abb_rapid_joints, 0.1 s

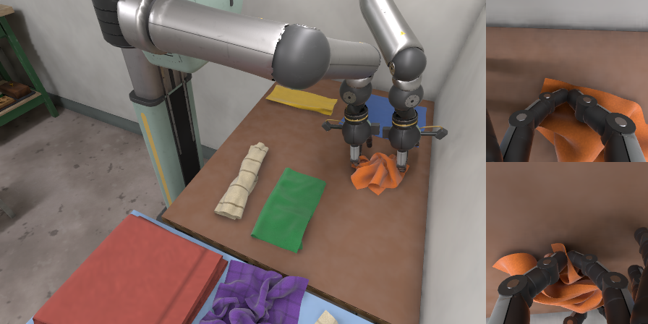R joints 88 4 -110 83 -64 -14 77, 564 37 824, 26 5 -97, -3 100 4, 0, tips 0 -8 145, 23 78 145, 0 6 148, -23 78 145. L joints 92 7 -123 65 -54 -2 -121, 689 76 820, 30 3 -95, -4 -100 -4, 0, tips 0 8 146, 23 -98 133, 0 -4 148, -23 -103 129. Torso joints 734. Base. Camera 547 -670 1429, -33 63 -70, 89 45 -2
T_ROB_R: MoveAbsJ [87.9,4.4,-110.1,83.1,-64.1,-14.1,76.8], vmax, fine, tool0;
T_ROB_R: g_MoveTo 0.0;
T_ROB_R: Set_thumb [0.0,-7.8,145.3];
T_ROB_R: Set_index [23.0,77.6,145.1];
T_ROB_R: Set_middle [0.0,6.3,147.7];
T_ROB_R: Set_ring [-23.0,77.7,144.9];
T_ROB_L: MoveAbsJ [91.8,6.9,-122.8,64.9,-53.6,-1.6,-120.6], vmax, fine, tool0;
T_ROB_L: g_MoveTo 0.0;
T_ROB_L: Set_thumb [0.0,8.2,145.7];
T_ROB_L: Set_index [23.0,-98.5,132.8];
T_ROB_L: Set_middle [0.0,-4.5,148.4];
T_ROB_L: Set_ring [-23.0,-102.5,129.1];
Set_torso [734.3];
Set_base [0.0,0.0,0.0];

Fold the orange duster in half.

T_ROB_R: MoveAbsJ [87.8,4.3,-110.1,83.0,-64.1,-13.9,76.7], vmax, fine, tool0;
T_ROB_R: Set_thumb [0.0,5.0,139.1];
T_ROB_R: Set_index [23.0,78.0,145.3];
T_ROB_R: Set_middle [0.0,-13.8,137.2];
T_ROB_R: Set_ring [-23.0,77.8,144.8];
T_ROB_L: MoveAbsJ [91.5,6.7,-123.2,64.2,-53.5,-1.5,-120.8], vmax, fine, tool0;
T_ROB_L: Set_thumb [0.0,2.7,144.2];
T_ROB_L: Set_index [23.0,-103.2,128.3];
T_ROB_L: Set_middle [0.0,6.6,143.6];
T_ROB_L: Set_ring [-23.0,-101.0,130.6];
Set_base [-0.2,0.1,0.0];
